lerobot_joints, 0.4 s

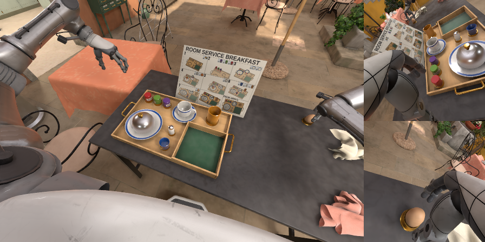R joints 38 58 -43 76 37 -60 61, 733 -545 885, 0 0 -100, 86 -52 0, 68, tips 12 9 134, 26 94 136, 7 92 136, -11 43 71. L joints 50 72 -33 74 115 -89 -69, 629 491 1052, 0 0 -100, -16 99 0, 95, tips 10 5 134, 26 -106 136, 6 -107 135, -11 -44 71. Torso joints 770. Base. Head 14 54. Camera 127 18 1458, 56 14 -82, 25 -97 0
{"right_j1.pos": 38.1, "right_j2.pos": 58.1, "right_j3.pos": -43.1, "right_j4.pos": 76.2, "right_j5.pos": 37.3, "right_j6.pos": -59.9, "right_j7.pos": 60.6, "right_grip.pos": 65, "right_thumb_x.pos": 11.8, "right_thumb_y.pos": 9.1, "right_thumb_z.pos": 133.8, "right_index_x.pos": 25.9, "right_index_y.pos": 93.9, "right_index_z.pos": 135.6, "right_middle_x.pos": 6.8, "right_middle_y.pos": 92.4, "right_middle_z.pos": 135.6, "right_ring_x.pos": -10.7, "right_ring_y.pos": 43.2, "right_ring_z.pos": 71.2, "left_j1.pos": 50.0, "left_j2.pos": 72.4, "left_j3.pos": -33.0, "left_j4.pos": 74.2, "left_j5.pos": 115.1, "left_j6.pos": -89.2, "left_j7.pos": -68.8, "left_grip.pos": 92, "left_thumb_x.pos": 9.5, "left_thumb_y.pos": 4.8, "left_thumb_z.pos": 134.0, "left_index_x.pos": 25.6, "left_index_y.pos": -106.5, "left_index_z.pos": 135.5, "left_middle_x.pos": 6.4, "left_middle_y.pos": -106.7, "left_middle_z.pos": 135.4, "left_ring_x.pos": -10.6, "left_ring_y.pos": -43.8, "left_ring_z.pos": 70.9, "t1.pos": 769.9, "forward.pos": 0.0, "left.pos": 0.0, "turn_left.pos": 0.0, "pan.pos": 14.4, "tilt.pos": 54.4}

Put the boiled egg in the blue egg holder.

{"right_j1.pos": 36.9, "right_j2.pos": 56.2, "right_j3.pos": -43.5, "right_j4.pos": 73.9, "right_j5.pos": 35.4, "right_j6.pos": -57.5, "right_j7.pos": 61.2, "right_grip.pos": 57, "right_thumb_x.pos": 12.1, "right_thumb_y.pos": 11.6, "right_thumb_z.pos": 133.8, "right_index_x.pos": 25.9, "right_index_y.pos": 91.0, "right_index_z.pos": 135.6, "right_middle_x.pos": 6.8, "right_middle_y.pos": 89.7, "right_middle_z.pos": 135.4, "right_ring_x.pos": -10.7, "right_ring_y.pos": 44.2, "right_ring_z.pos": 71.2, "left_j1.pos": 50.0, "left_j2.pos": 72.4, "left_j3.pos": -33.0, "left_j4.pos": 74.3, "left_j5.pos": 115.1, "left_j6.pos": -89.2, "left_j7.pos": -68.8, "left_grip.pos": 92, "left_thumb_x.pos": 9.2, "left_thumb_y.pos": 4.7, "left_thumb_z.pos": 134.0, "left_index_x.pos": 25.3, "left_index_y.pos": -107.3, "left_index_z.pos": 135.5, "left_middle_x.pos": 6.4, "left_middle_y.pos": -106.5, "left_middle_z.pos": 135.4, "left_ring_x.pos": -10.6, "left_ring_y.pos": -43.8, "left_ring_z.pos": 71.0, "t1.pos": 769.9, "forward.pos": -0.1, "left.pos": 0.1, "turn_left.pos": 0.0, "pan.pos": 14.3, "tilt.pos": 54.4}
